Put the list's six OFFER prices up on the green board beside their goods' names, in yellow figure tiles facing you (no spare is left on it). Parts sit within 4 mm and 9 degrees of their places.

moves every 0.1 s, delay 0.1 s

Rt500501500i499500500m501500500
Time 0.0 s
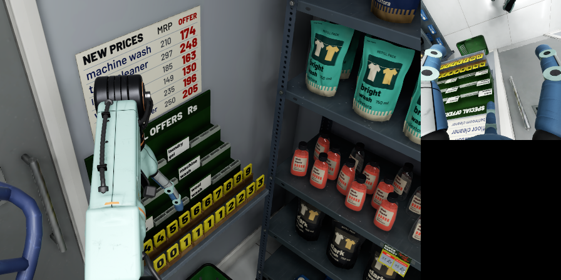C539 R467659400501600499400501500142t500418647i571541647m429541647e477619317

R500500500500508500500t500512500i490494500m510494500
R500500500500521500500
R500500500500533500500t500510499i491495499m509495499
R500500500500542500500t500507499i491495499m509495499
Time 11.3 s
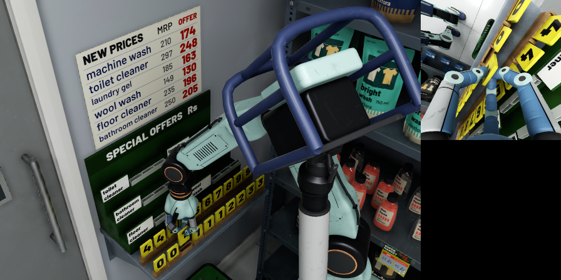C539 R483748459501600499427501568002t500487646i506504645m494504646e545628438

R478468521501500500500
R473480526
R471496528
R472508528
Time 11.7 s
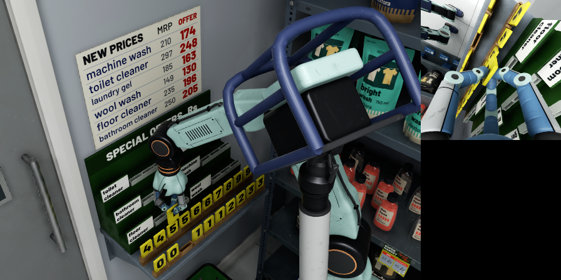C539 R474734468501600500427501568002t500487646i506504645m495504646e544629439

R478517522
R486520514500500501500
R493516507
R497511503
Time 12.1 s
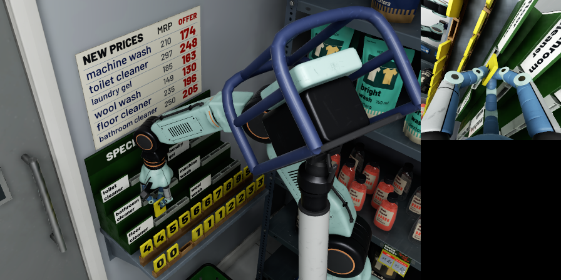C539 R464740477501600499427501568002t500487646i506504645m495504646e534636445

hold
R500502500
hold
hold
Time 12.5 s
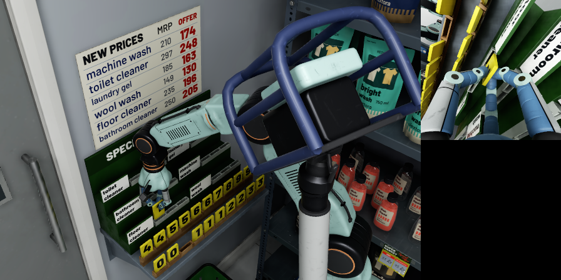C539 R463743478501600500427501568002t500487646i506504645m495504646e532637446

R502502500499500502500
R503504501497500504500
R503506501497500503500
R501508501
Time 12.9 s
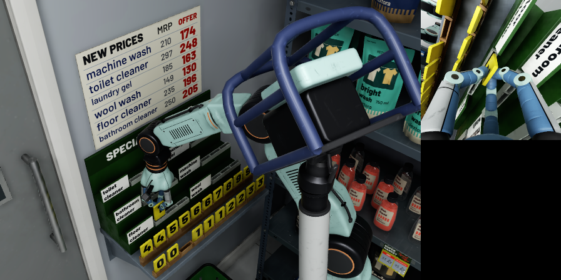C539 R464744478497600497427500569002t500487646i506504645m495504646e533637447

R500510500
R499510500t500511495i489493493m512492492
R500506500t500504499i496497498m504497498
Rt500499500i501500500m499501500
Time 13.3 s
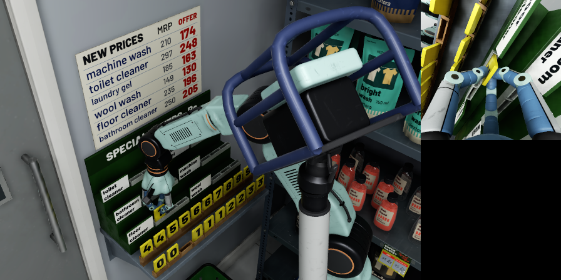C539 R464748478497600496427500568002t500487647i506504645m494504646e532638448

Rt500497500i503502500m497502500
Rt500495499i504502499m496502499
Rt500495499i506503500m493503500
Rt500498500i506503501
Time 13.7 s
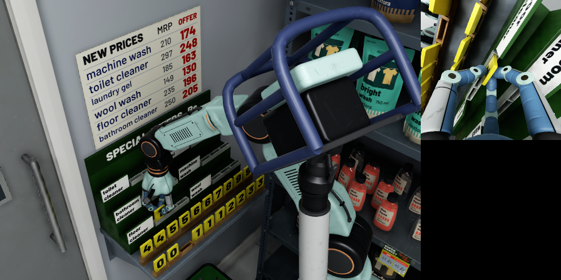C539 R464748478497600497427500568010t500483646i509506645m491506645e532638448

Rt500501500m495502501
R500499500t500498500i506503501m494503501
R500493500
R500487501
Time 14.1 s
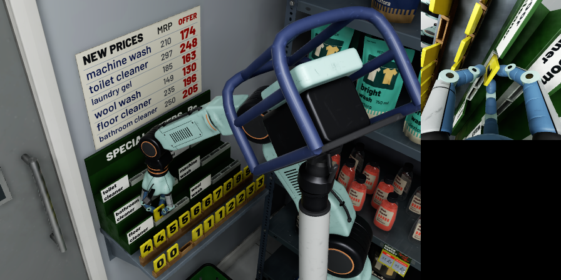C539 R464748478497600496427500568022t500481646i516510646m484510647e532638448

R505483504
R512483509
R523486518501500499500
R533491526
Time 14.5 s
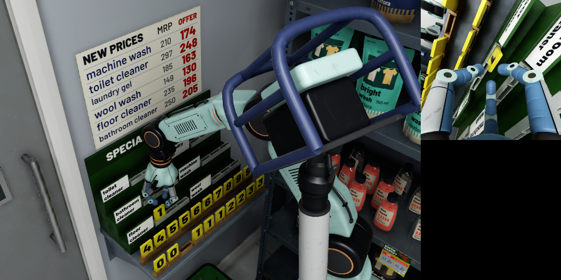C539 R468741481497600497427500568026t500479646i518511647m482511647e536635447

R539494531
R540497531501500499500
R541499531501500498500
R542500532
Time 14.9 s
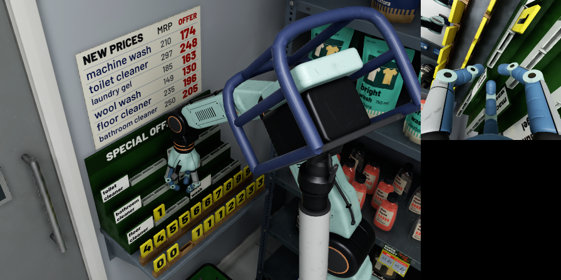C539 R485738494498600498427500568026t500479646i518511647m482511647e544632449

R541501532
R542501532501500499500
R542502530
R542504530501500498500
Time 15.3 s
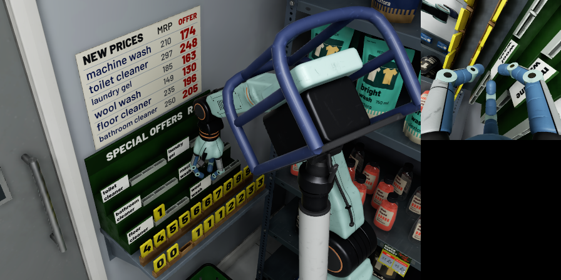C539 R503739508499600498427500568026t500479646i518511647m482511647e550630452

R541506529
R539508526501500499500
R532512520501500499500
R523515513501500498500
